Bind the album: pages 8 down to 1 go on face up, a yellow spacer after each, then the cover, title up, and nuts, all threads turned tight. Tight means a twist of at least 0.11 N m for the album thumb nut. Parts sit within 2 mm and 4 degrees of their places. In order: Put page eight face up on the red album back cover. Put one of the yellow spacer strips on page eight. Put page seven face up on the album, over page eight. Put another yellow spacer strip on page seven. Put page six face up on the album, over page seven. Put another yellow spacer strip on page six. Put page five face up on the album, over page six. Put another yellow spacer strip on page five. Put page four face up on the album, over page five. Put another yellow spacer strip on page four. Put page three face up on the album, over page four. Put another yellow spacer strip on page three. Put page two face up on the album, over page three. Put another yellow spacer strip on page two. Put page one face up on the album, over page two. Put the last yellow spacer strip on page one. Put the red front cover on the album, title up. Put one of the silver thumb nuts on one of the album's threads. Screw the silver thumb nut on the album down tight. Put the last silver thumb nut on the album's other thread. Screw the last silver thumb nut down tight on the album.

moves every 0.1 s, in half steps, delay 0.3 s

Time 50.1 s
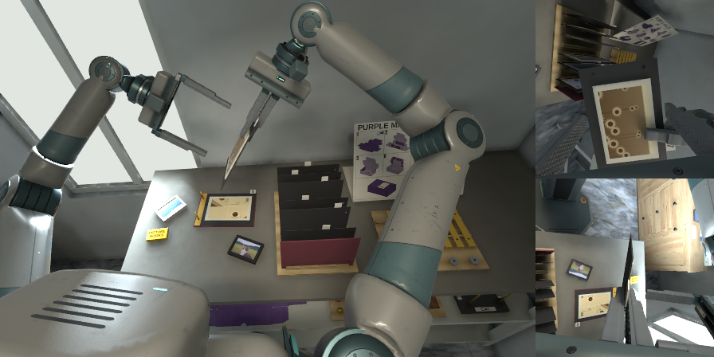C548 R478603381445582484417447517004e577592355 L460608395583553484555427540126e356616350

hold
R498498495 L498498495
L495498496
hold
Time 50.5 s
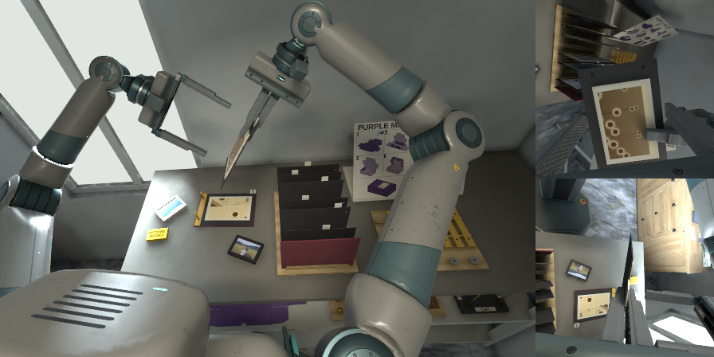C548 R478603381445582483417447516004e577592355 L460608395583553484555427540126e356616350

L497498497
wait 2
L517512496
L536526495e518512509
L555540492e527522513
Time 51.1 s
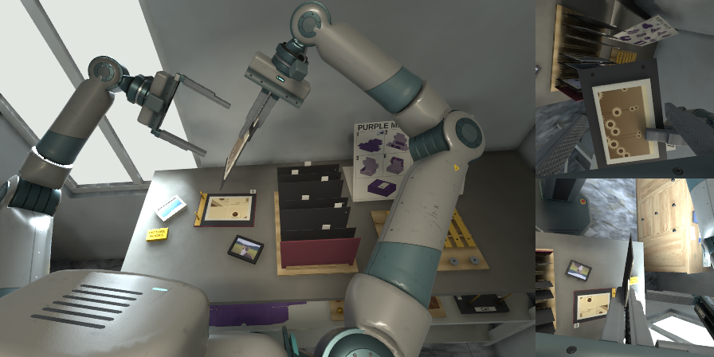C548 R478603381445582483417447517004e577592355 L459608395583553484555427540126e355616350

L565542489e529520514
L556536488
L543526489
L524514492
